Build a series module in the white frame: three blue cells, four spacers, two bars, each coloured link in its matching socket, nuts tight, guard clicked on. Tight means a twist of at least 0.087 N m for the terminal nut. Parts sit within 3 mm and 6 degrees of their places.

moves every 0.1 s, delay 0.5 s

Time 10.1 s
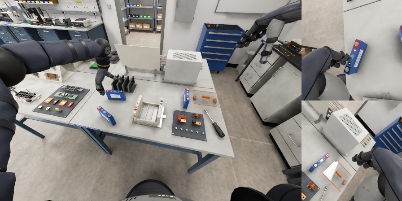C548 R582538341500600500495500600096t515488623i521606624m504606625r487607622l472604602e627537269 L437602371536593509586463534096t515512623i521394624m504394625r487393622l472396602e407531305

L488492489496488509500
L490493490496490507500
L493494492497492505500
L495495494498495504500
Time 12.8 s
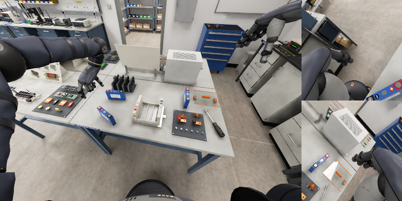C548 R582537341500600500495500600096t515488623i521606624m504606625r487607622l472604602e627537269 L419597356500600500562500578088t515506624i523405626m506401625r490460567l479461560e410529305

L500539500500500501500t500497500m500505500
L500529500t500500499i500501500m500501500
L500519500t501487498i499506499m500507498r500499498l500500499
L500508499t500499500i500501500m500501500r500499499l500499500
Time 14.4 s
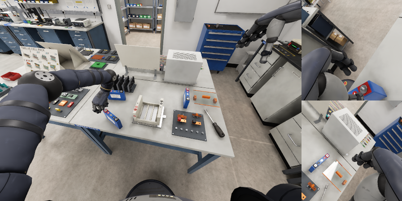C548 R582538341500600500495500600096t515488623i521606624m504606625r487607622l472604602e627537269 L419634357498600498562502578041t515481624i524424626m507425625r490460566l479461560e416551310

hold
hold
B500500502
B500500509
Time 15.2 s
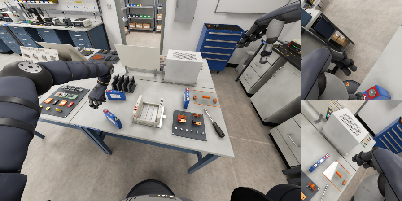C548 R582538341500600500495500600096t515488623i521606624m504606625r487607622l472604602e627537269 L419623357498600499562502579041t515481624i524424626m507425625r490460566l479461560e414543309

L497501499 B500500564
R499500500 B500500570
B500500574
L500499499 B500500575
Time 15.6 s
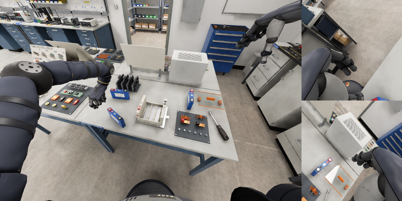C548 R581538341500600500495500600096t515488623i521606624m504606625r487607622l472604602e626537269 L419623357498600499562503579041t515481624i524424626m507425625r490460566l479461560e413543310

B500500574
B500500571
B500500566
B500500559
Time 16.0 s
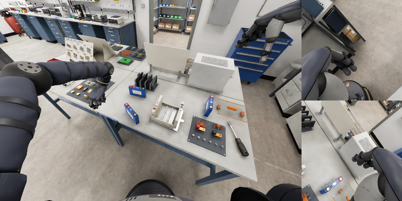C548 R581538341500600500495500600096t515488623i521606624m504606625r487607622l472604602e627537269 L419624356498600498562502579041t515481624i524424626m507425625r490460566l479461560e413543309

B500500549
B500500538
L502499500 B500500527
R502500499 B500500515
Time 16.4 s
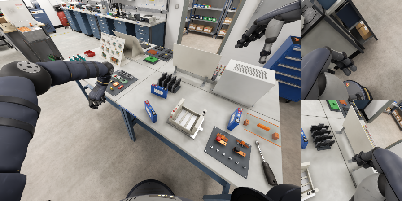C548 R581538341500600500495500600096t515488623i521606624m504606625r487607622l472604602e627537269 L419623356498600498562502578041t515481624i524424626m507425625r490460566l479461560e413543309

R503500498 L503500501 B503500504
B510500499
B520500499
B531500499
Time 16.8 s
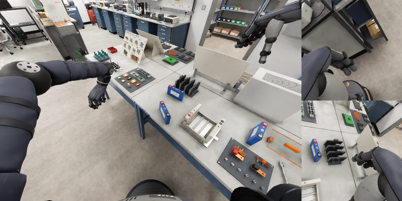C548 R581538341500600500495500600096t515488623i521606624m504606625r487607622l472604602e628537269 L419623356498600499562502578041t515481624i524424626m507425625r490460566l479461560e413543309

R498502507 B541500499
B549500500
B555500500
B559500500
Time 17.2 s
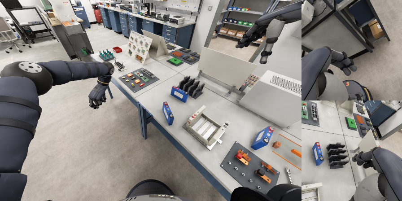C547 R582538341500600500495500600096t515488623i521606624m504606625r487607622l472604602e627537270 L419623357498600499562502579041t515481624i524424626m507425625r490460566l479461560e414544311

B561500500
B562500500
B560500500
L499500500 B556500500
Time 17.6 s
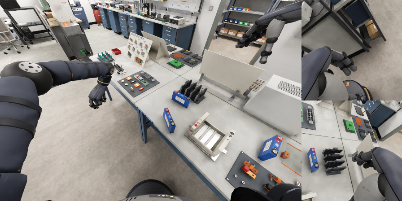C548 R582538341500600500495500600096t515488623i521606624m504606625r487607622l472604602e627537269 L419623357498600499562502578041t515481624i524424626m507425625r490460566l479461560e414544310

B550500500
B542500500
B533500500
B523500500
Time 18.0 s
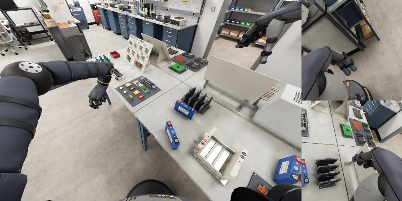C548 R582538341500600500495500600096t515488623i521606624m504606625r487607622l472604602e627537269 L419623357498600499562502579041t515481624i524424626m507425625r490460566l479461560e413544310

B512500500
B504500497
B500500490
B499500480
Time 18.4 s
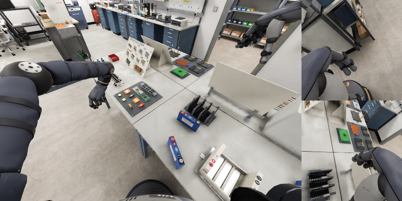C548 R582538341500600500495500600096t515488623i521606624m504606625r487607622l472604602e627537268 L419624356498600498562503578041t515481624i524424626m507425625r490460566l479461560e414543308

R502500499 L502499500 B499500470
B500500461
B500500452
R502500500 B500500444
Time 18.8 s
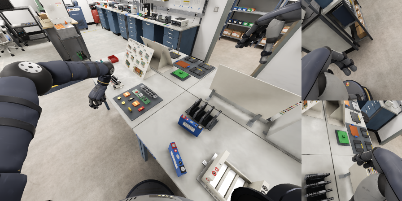C548 R582538341500600500495500600096t515488623i521606624m504606625r487607622l472604602e627537268 L419624356498600498562503579041t515481624i524424626m507425625r490460566l479461560e414543309

L501500499 B500500437
R501499497 L501499499500501500500 B500500431
B500500427
L501499500500500500500 B500500424
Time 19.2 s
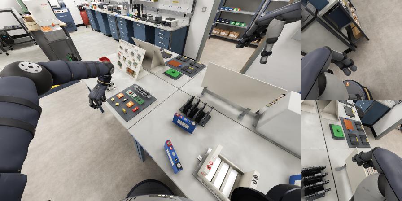C548 R582538341500600500495500600096t515488623i521606624m504606625r487607622l472604602e628537269 L420623357498600499562502579041t515481624i524424626m507425625r490460566l479461560e414544310

L501500500 B500500422
R500500499 B500500421
B500500421
B500500423
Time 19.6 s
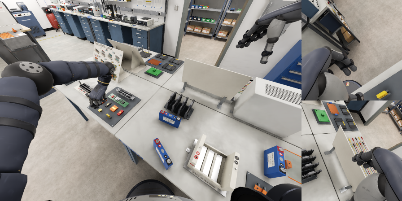C548 R582538341500600500495500600096t515488623i521606624m504606625r487607622l472604602e628537269 L420623357498600498562502578041t515481624i524424626m507425625r490460566l479461560e414544310

B500500427
B500500432
B500500438
R498499500 B500500444
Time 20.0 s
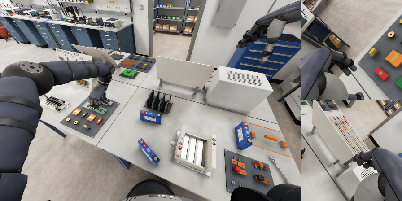C548 R582538340500600500495500600096t515488623i521606624m504606625r487607622l472604602e627537268 L420623357498600498562503578041t515481624i524424626m507425625r490460566l479461560e414544309

L498500499 B500500452
B500500461
R498500500 B500500471
L498500500 B500500481
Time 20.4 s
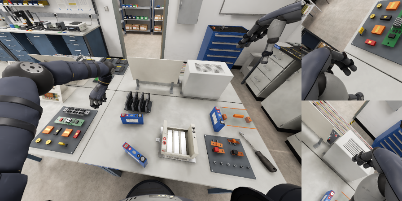C548 R582538340500600500495500600096t515488623i521606624m504606625r487607622l472604602e627537269 L420623357498600498562503578041t515481624i524424626m507425625r490460566l479461560e414544310

B500500491
R498500501
hold
L499500499
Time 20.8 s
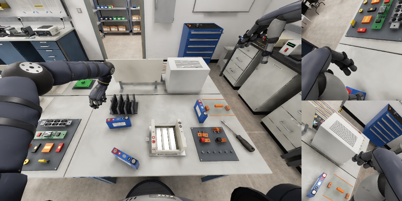C548 R582538340500600500495500600096t515488623i521606624m504606625r487607622l472604602e627537269 L420623357498600498562503578041t515481624i524424626m507425625r490460566l479461560e414544310

hold
hold
hold
hold
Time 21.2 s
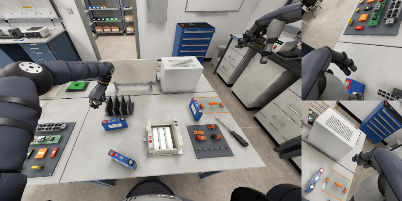C548 R582538341500600500495500600096t515488623i521606624m504606625r487607622l472604602e627537269 L419623357498600498562503578041t515481624i524424626m507425625r490460566l479461560e414544310

L501500499500507500500
L502501498500516500500
L502501497500524500500
L503501496500529500500
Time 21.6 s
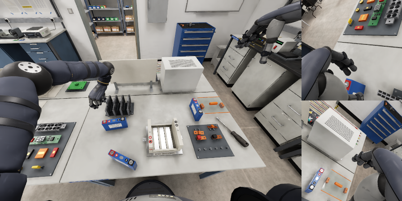C548 R582538341500600500495500600096t515488623i521606624m504606625r487607622l472604602e627537269 L419623357498600498562502578041t515481624i524424626m507425625r490460566l479461560e413544309

L504501496500532500500e486491493
L504501496500534500500e480497491
L504501496500534500500e478501490
L504502496500534500500e477504489
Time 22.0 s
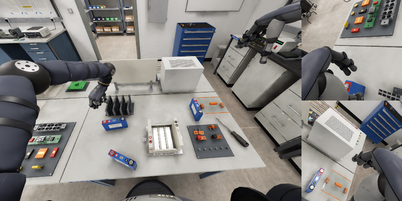C548 R582538341500600500495500600096t515488623i521606624m504606625r487607622l472604602e627537269 L420624356498600498571502570041t515481624i524424626m507425625r490460566l479461560e413542309

L504502496500534500500e475505487
L504501496500533500500e476503486
L504501496501533500500
L504502496501534500500e476501483
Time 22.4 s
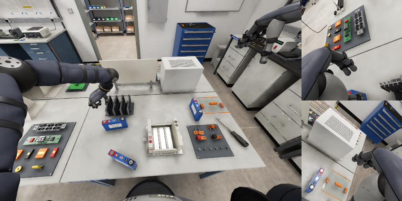C548 R582538341500600500495500600096t515488623i521606624m504606625r487607622l472604602e627537269 L421624355498600499596502529041t515481624i524424626m507425625r490460566l479461560e406538306

L504502496500534500500e474506481
L504502496500534499500e474506479
L504502496500533499500e472508476
L503501496500533500500e475508476
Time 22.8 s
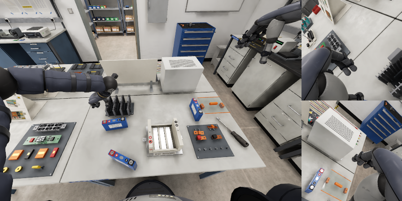C548 R582538341500600500495500600096t515488623i521606624m504606625r487607622l472604602e627537269 L423625353497600500597503478041t515481624i524424626m507425625r490460566l479461560e396540300

L503502496500534500500
L504501496500534500500e478509474
L504501497500534499500e479508474
L503502497500534499500
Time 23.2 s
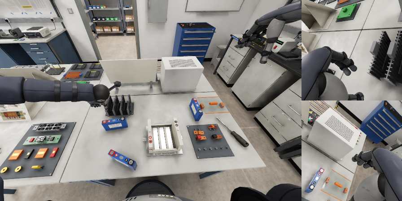C548 R582538341500600500495500600096t515488623i521606624m504606625r487607622l472604602e627537269 L425625351498600502573502432041t515481624i524424626m507425625r490460566l479461560e385541292

L503502496500533499500e487503480
L503503495500533499500e490502483
L503502497500533500500e492501487
L503501498500531500500
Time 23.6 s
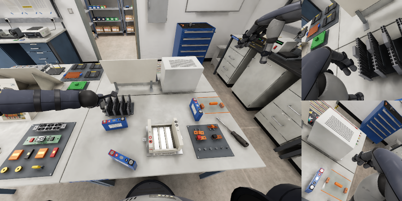C548 R582538341500600500495500600096t515488623i521606624m504606625r487607622l472604602e627537269 L427626350499600502530502404041t515481624i524424626m507425625r490460566l479461560e375544282

L503502497500528499500
L503501498500525499500e503495504
L503501499500524500500e500507501
L503501498500526500500e497522498
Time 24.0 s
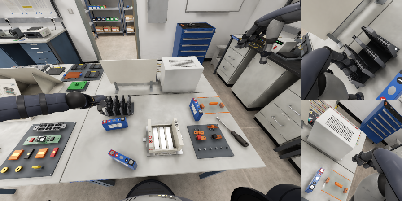C548 R582538341500600500495500600096t515488623i521606624m504606625r487607622l472604602e627537269 L429627348501600502478502402041t515481624i524424626m507425625r490460566l479461560e369545274

L503501496500528500500
L503502496500530500500
L504502497500533500500
L505502497500534500500
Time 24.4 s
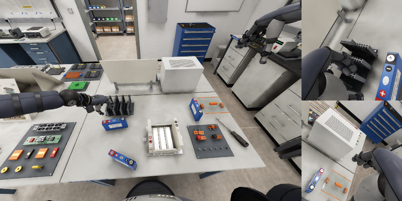C548 R582538341500600500495500600096t515488623i521606624m504606625r487607622l472604602e627537269 L430628347502600502440502420041t515481624i524424626m507425625r490460566l479461560e369544273

L505502497500535499500
L505502496500535499500
L504502496500534500500e518504523
L504503496500534501500e521502525
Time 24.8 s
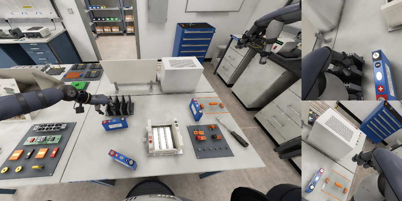C548 R582538341500600500495500600096t515488623i521606624m504606625r487607622l472604602e628537269 L432629346502600501413502452041t515481624i524424626m507425625r490460566l479461560e369553274

L504502497500534501500e522503523
L504503497500534500500e523503522
L504503497500534500500e525503523
L505503497500534500500e526502522
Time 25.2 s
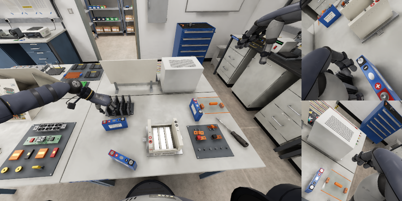C548 R582538341500600500495500600096t515488623i521606624m504606625r487607622l472604602e627537269 L434629344503600500400503502041t515481624i524424626m507425625r490460566l479461560e374559281

L505504497500534500500e526502520
L504505496500533501500e524498517
L504506496500532501500e523496515
L503506497500528501500
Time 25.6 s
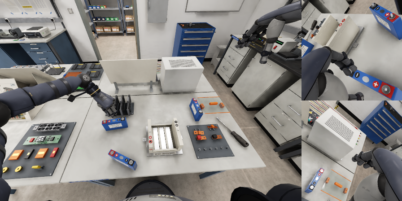C548 R582538341500600500495500600096t515488623i521606624m504606625r487607622l472604602e627537269 L435630342503600499414503552041t515481624i524424626m507425625r490460566l479461560e384559292

L503507498500520500500
L502506499500512500500
L500503499
hold
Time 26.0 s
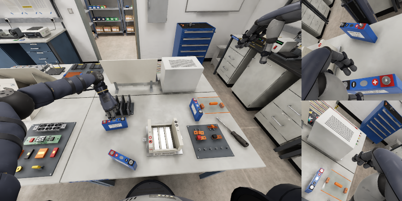C548 R582538341500600500495500600096t515488623i521606624m504606625r487607622l472604602e627537269 L437632341502600498451503587041t515481624i524424626m507425625r490460566l479461560e395560300

hold
hold
L500507500
L500514499
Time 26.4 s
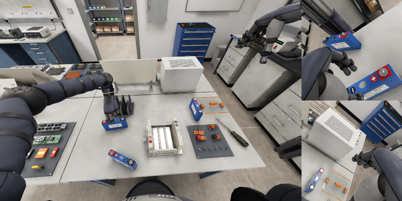C548 R582538341500600500495500600096t515488623i521606624m504606625r487607622l472604602e627537269 L438635340501600497481503598041t515481624i524424626m507425625r490460566l479461560e401560304

L500518498
L500518499
L501514500
L501510499
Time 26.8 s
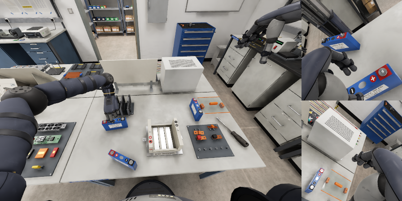C548 R582538341500600500495500600096t515488623i521606624m504606625r487607622l472604602e627537269 L439635340501600497482503598041t515481624i524424626m507425625r490460566l479461560e401560304

L500505499
hold
L500500500
hold
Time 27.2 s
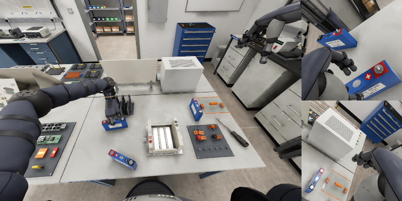C548 R582538341500600500495500600096t515488623i521606624m504606625r487607622l472604602e627537269 L438642339500600497482503598041t515481624i524424626m507425625r490460566l479461560e403565304

Lt500495500i500505500m500504500
Li500506500m500505500
Lt500495500i500506500m500505500
Lt500496500i500506500m500505500
Lt500496500i500506500m500505500
Lt500496500i500506500m500505500
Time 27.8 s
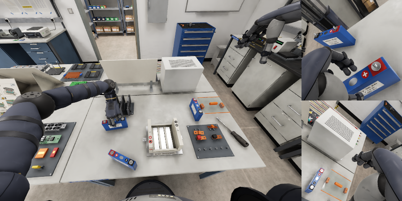C548 R582538341500600500495500600096t515488623i521606624m504606625r487607622l472604602e627537269 L439645339500600497482503598041t515481624i524424626m507425625r490460566l479461560e404566304

Lt500496500i500502500m500505500
Lt500496499i499504499m500502499l500500499
Lt501486496i499509497m499506497r500500497l500500498
Lt502477492i498513495m499510495l501500497
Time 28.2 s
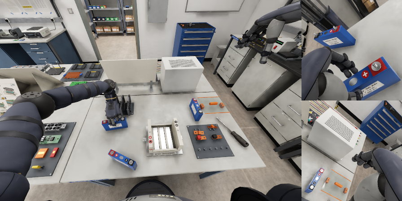C548 R582538341500600500495500600096t515488623i521606624m504606625r487607622l472604602e627537269 L439645339500600497482503598029t515476624i524432626m507431625r490460566l479461560e403566304

L500499500t503475491i498514495m499511495r500500497
L502491499500499500500i498514496m500512496r500500497l501499497e499492502
L507482498500496500500
L521473494501487500500r500500497l500500498
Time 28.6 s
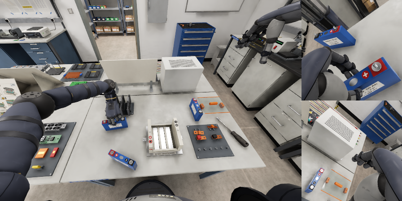C548 R582538341500600500495500600096t515488623i521606624m504606625r487607622l472604602e627537269 L439645339500600497482503598024t515473625i524435626m507434625r490460566l478461559e403566304

L535467489501479500500i498515495m499512495r499500497l500500498
L543465485500474500500e487485494
L547467484500470499500t502475491r500499497l500499498e488485495
L549468484500469499500e489485495
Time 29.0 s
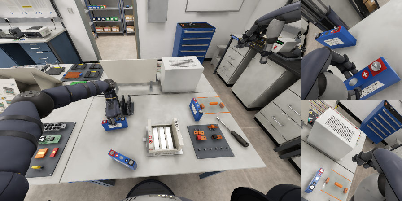C548 R582538341500600500495500600096t515488623i521606624m504606625r487607622l472604602e628537269 L439643339500600497480503598021t515472624i524435626m506435625r491460562l479460556e403565304

L549469484500469499500e490485495
L549470485500469499500i498514495r499499499l500499498e493484496
L547473485500471499500e498483498
L539479487500476499500e500484500
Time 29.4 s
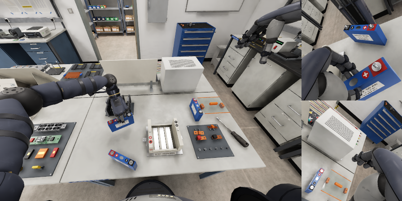C548 R582538341500600500495500600096t515488623i521606624m504606625r487607622l472604602e627537269 L455631334501600498450502586021t515472624i524436626m506435625r490460559l479460554e399560302

L529486489500481499500r500498499e504487502
L524491492500484499500e504488502
L523493493500486499500e506488503
L520495494501488499500e509486504
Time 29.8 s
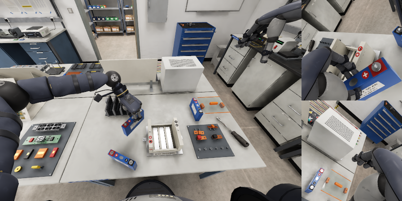C548 R582538341500600500495500600096t515488623i521606624m504606625r487607622l472604602e627537269 L476619327501600499416502555021t515472624i524436626m506435625r490458557l478459551e395553300

L517496494501489499500
L517497494500489500500
L518497493500489500500
L518498494501489500500
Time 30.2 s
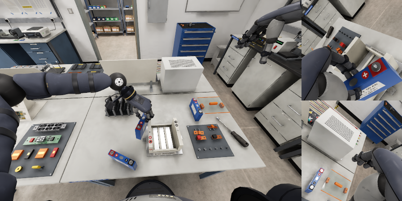C548 R582538341500600500495500600096t515488623i521606624m504606625r487607622l472604602e627537269 L489614323502600499404502529021t515472624i524436626m506435625r490457556l478458551e396547301

L518502494501489500500
L515510495500490500500e522482506
L512517496500492500500e524488507
L506521497e518497506
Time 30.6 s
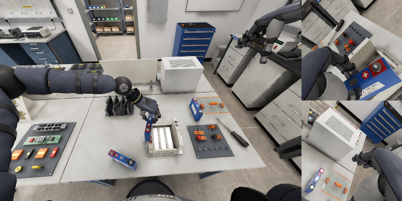C548 R582538341500600500495500600096t515488623i521606624m504606625r487607622l472604602e627537269 L497614321502600499401502512021t514472624i524436626m506435625r490457556l478458551e400541303

L502520498500498499500e512504505
L499512499e507505503
hold
hold
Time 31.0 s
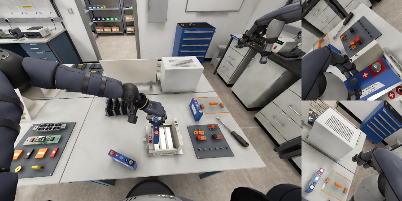C548 R582538341500600500495500600096t515488623i521606624m504606625r487607622l472604602e627537269 L504617319502600500400502496021t514472624i524436626m506435625r490457556l478458551e409534306

hold
hold
hold
L502506500501499502500e510502503
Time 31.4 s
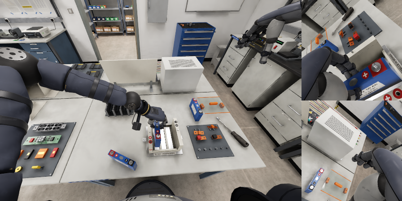C548 R582538341500600500495500600096t515488623i521606624m504606625r487607622l472604602e627537269 L505625318503600500400503493021t514472624i524436626m506435625r490457556l478458551e414534308

L504515499502498504500t504475491e513505505
L504518499502498503500e508515505
L502517500e499522503
L500514500
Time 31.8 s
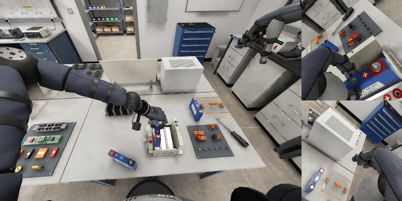C548 R582538341500600500495500600096t515488623i521606624m504606625r487607622l472604602e627537269 L505625318503600500400503494021t514472624i524436626m506435625r490457556l478458551e414534308

L499511499
L499509499
L499510499
L500510499
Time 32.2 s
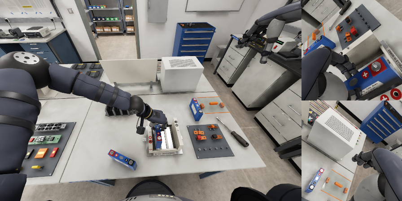C548 R582538341500600500495500600096t515488623i521606624m504606625r487607622l472604602e627537269 L507632318499600502400499491021t515472624i524436626m506435625r490457556l478458551e417537310

L501509499
L500504499
hold
hold
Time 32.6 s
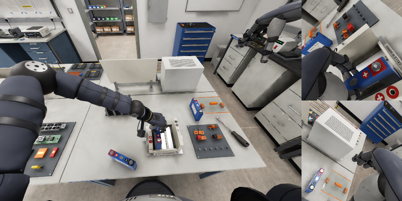C548 R582537341500600500495500600096t515488623i521606624m504606625r487607622l472604602e627537269 L507638318499600502400499491021t515472624i524436626m506435625r490457556l478458551e418544311

hold
hold
hold
R498500500500501502500
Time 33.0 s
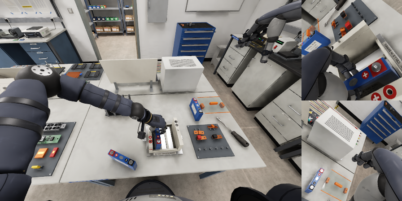C548 R582537341500600500495500600096t515488623i521606624m504606625r487607622l472604602e627537269 L507641318499600502400499491021t515472624i524436625m506436625r490457556l478458551e418547311

R495501500499501504500
R492501500498502506500
R490502500498503508500
R488502500498503511500e501499498
R486502499497504513500e501497497
R484501499496505514500
